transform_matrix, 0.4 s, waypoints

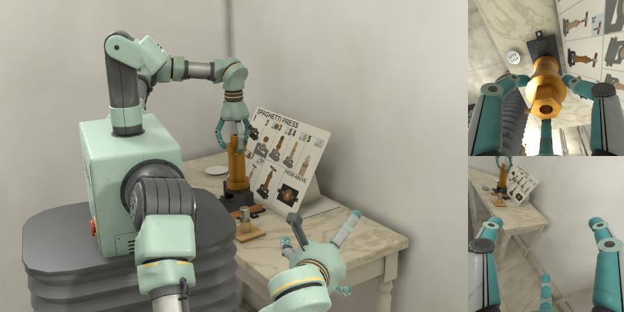R 325 -307 283, 60 77 -21, 78 -62 -5, 142, tips 0 -82 147, 71 41 147, -71 41 147. L 427 533 219, 0 0 -100, 89 46 0, 60, tips 0 38 146, 33 -19 146, -33 -18 146. Base. Camera -118 -1155 807, 29 90 -33, 95 -32 -4
right matrix: 0.170 0.781 0.601 0.325 0.129 -0.622 0.772 -0.307 0.977 -0.053 -0.206 0.283; gripper: 0.142; thumb: 0.000 -0.082 0.147; index: 0.071 0.041 0.147; middle: -0.071 0.041 0.147
left matrix: -0.459 0.889 0.000 0.427 0.889 0.459 0.000 0.533 0.000 0.000 -1.000 0.219; gripper: 0.060; thumb: 0.000 0.038 0.146; index: 0.033 -0.019 0.146; middle: -0.033 -0.018 0.146
base: 0.000 0.000 0.000

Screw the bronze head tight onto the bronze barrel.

right matrix: 0.168 0.781 0.601 0.325 0.129 -0.622 0.772 -0.307 0.977 -0.053 -0.205 0.284
left matrix: 0.567 0.824 -0.001 0.427 0.824 -0.567 -0.001 0.533 -0.001 0.000 -1.000 0.220; gripper: 0.045; thumb: 0.000 0.019 0.140; index: 0.009 -0.004 0.137; middle: -0.010 -0.006 0.137
base: 0.000 0.000 0.001
